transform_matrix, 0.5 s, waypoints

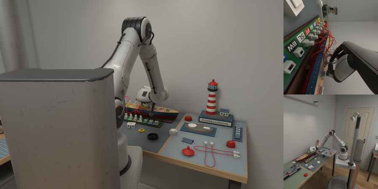R 784 -86 83, 80 -19 -57, 37 91 20, 0, tips 24 53 154, 27 80 157, 9 64 88, -14 62 79, -32 59 72. Base. Camera -491 -192 534, 95 11 -29, 11 -99 -2
matrix: -0.482 0.365 0.796 0.784 0.368 0.909 -0.194 -0.086 -0.795 0.200 -0.573 0.083; gripper: 0.000; thumb: 0.024 0.053 0.154; index: 0.027 0.080 0.157; middle: 0.009 0.064 0.088; ring: -0.014 0.062 0.079; little: -0.032 0.059 0.072
base: 0.000 0.000 0.000

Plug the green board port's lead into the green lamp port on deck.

matrix: -0.483 0.368 0.795 0.784 0.368 0.909 -0.197 -0.086 -0.795 0.197 -0.574 0.080; thumb: 0.028 0.079 0.140; index: 0.031 0.055 0.141; ring: -0.015 0.062 0.078; little: -0.031 0.059 0.071
